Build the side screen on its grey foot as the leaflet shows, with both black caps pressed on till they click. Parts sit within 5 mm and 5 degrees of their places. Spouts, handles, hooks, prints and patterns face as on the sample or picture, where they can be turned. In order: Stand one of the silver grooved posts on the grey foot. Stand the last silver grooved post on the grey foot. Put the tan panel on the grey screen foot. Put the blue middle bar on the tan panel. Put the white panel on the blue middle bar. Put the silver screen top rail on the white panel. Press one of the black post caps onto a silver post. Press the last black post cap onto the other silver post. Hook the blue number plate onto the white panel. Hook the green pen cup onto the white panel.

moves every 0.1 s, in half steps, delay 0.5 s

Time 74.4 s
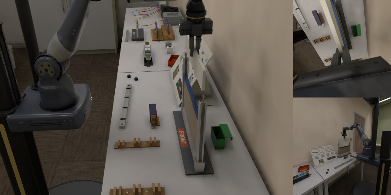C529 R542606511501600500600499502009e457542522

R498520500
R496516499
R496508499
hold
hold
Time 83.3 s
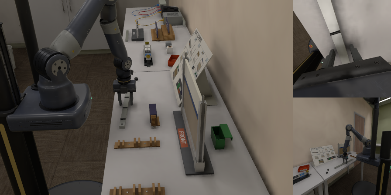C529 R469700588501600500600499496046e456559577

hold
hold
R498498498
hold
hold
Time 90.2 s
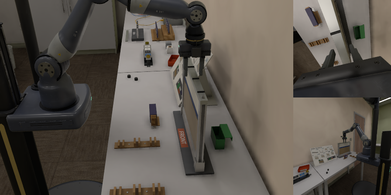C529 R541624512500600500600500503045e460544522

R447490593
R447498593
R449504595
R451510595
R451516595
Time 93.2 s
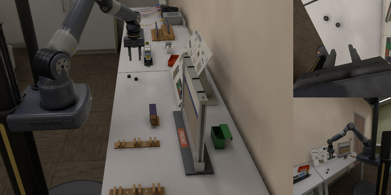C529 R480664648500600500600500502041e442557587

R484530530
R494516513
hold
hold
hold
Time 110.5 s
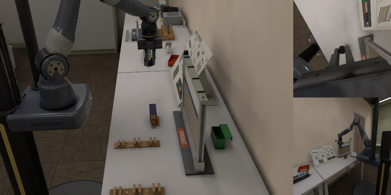C529 R503642579501600500600499502019e440534547

R533470395
R534470399
R536470401
R536470399
R536470399
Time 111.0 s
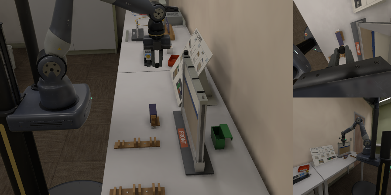C529 R510632551501600500600499502019e438531536

R536470399
R536470399
R536470401
R538470399
R538470399
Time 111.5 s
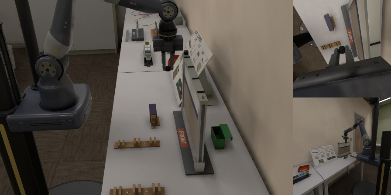C529 R520624523501600500600499502019e441533527

R538472399
R538474399498498500500
R536476401
R533480409
R526488430500500498500
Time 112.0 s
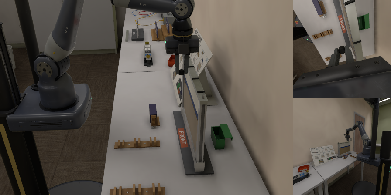C529 R530616495501600500600499502019e450538516

R516496454
R507500479
R501498494
R498498500
hold
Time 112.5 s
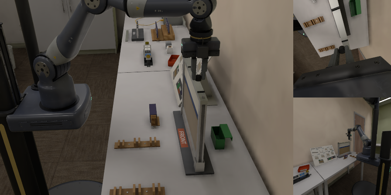C529 R540610469500600499600500503019e462551503

hold
hold
R496498502
hold
hold
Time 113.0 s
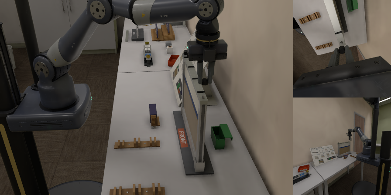C529 R543609462501600499600499503019e466556499

hold
R498516502
R498532502
R498540500
R498536500
R496528500
R496520500
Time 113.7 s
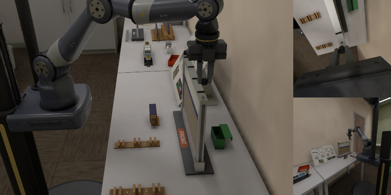C529 R543609463501600499600499503019e466555499

R498516500
R498516500
R498516500
R498514500
hold
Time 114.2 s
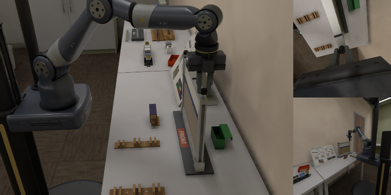C529 R543619463501600499600499503019e466555499

hold
hold
R498506502
R498500502500500500522
hold
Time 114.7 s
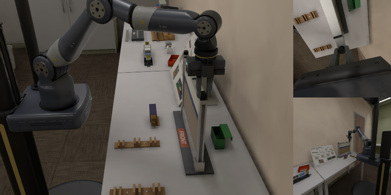C529 R542622463501600499600499503019e466556499

R498498500
hold
hold
hold
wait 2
R498482500
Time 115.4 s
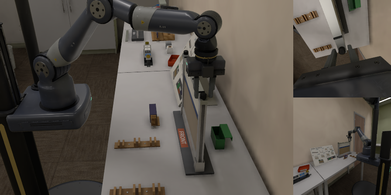C529 R543622463501600499600499503040e466555499

R498464500500500500508
R495452505
R490450513
R476460537
R461476561
R449498579
R444512585
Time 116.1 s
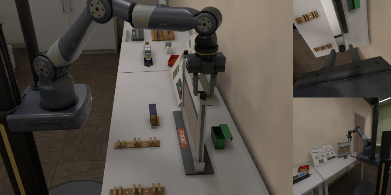C529 R543618463501600499600499503041e466555499

R444524583
R444532582
R445540579
R449546579
R453550576
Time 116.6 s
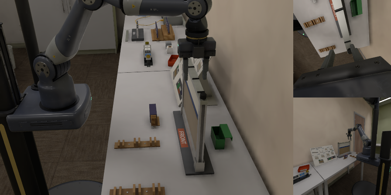C529 R535611475501600499600499503049e457544507

R457554576
R461558575502502500500
R465562575
R469562574
R471562574
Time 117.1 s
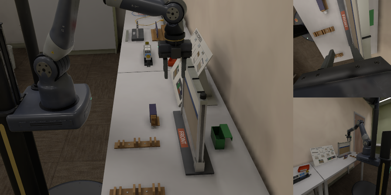C529 R521621497501600499600499503049e443534518

R475566576
R477566573
R479568571
R478568569
R480570565
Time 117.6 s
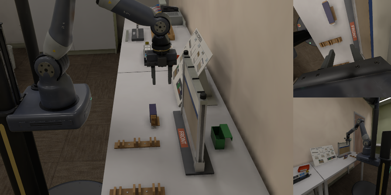C529 R511637518501600499600499502049e440532525

R485564556
R489552540
R493536523
R497518508
hold
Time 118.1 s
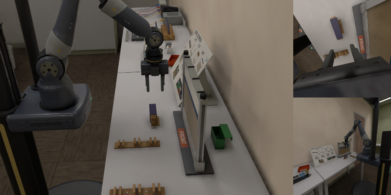C529 R505656538501600499600499502049e447536533

hold
hold
hold
hold
hold
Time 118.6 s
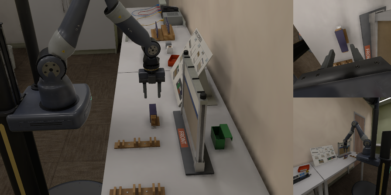C529 R503668548501600499600499502049e454540539

R500500496
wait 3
R498512500
R498528500
R498548500
R498560500
R500558500
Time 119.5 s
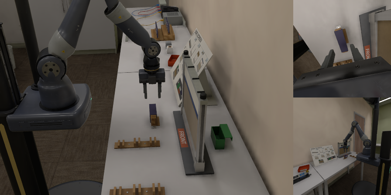C529 R503668547501600500600499502049e455541538

R500548500
R498536498
R498524498
R498512498
hold
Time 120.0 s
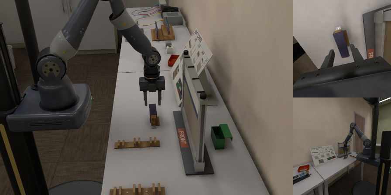C529 R503680548501600500600499502049e461546540

hold
R500498500500500500479
hold
hold
hold
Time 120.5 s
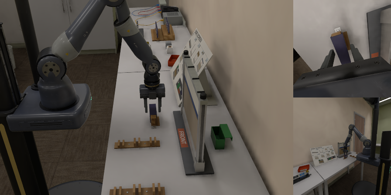C529 R503687548501600500600499502049e468552541

hold
hold
R498482498
R498462498
R500444496
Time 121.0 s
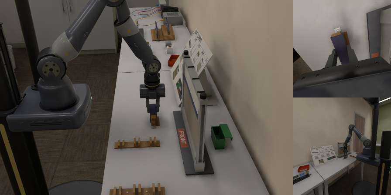C529 R503687548501600500600499502031e468552541

R501432492
R505420475
R511414456
R515412440
R518416433
R521416429
R523420427
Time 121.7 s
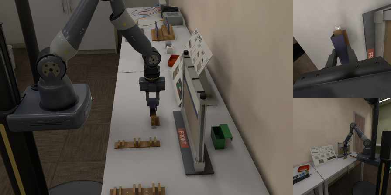C529 R503678547501600500600499502031e460545539

R525420424
R527420426
R531424428500498500500
R537424425
R541430424
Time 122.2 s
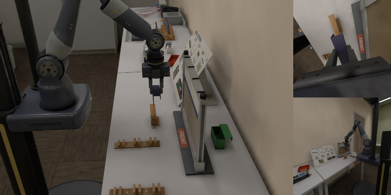C529 R508653532501600500600499502031e447535530

R545432426
R553440425
R561448426
R568466429
R567482437500500500500
